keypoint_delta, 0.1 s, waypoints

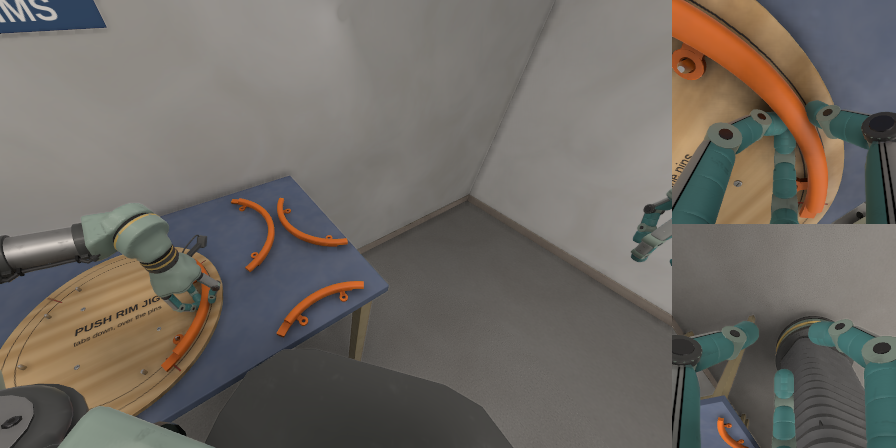R 549 333 286, 0 100 0, -23 0 -97, 46, tips 0 -32 147, 27 16 147, -27 16 147. L -323 542 310, 9 100 0, 97 -9 21, 9, tips 0 27 146, 5 -2 145, -5 -2 146. Base. Camera 569, 0 69 73, 100 0 0

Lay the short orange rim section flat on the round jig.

R501500500500500504498500495t500501499i500500500m500500500 L499502500522497504482502496t500471484i468518469m534519467 B500500500
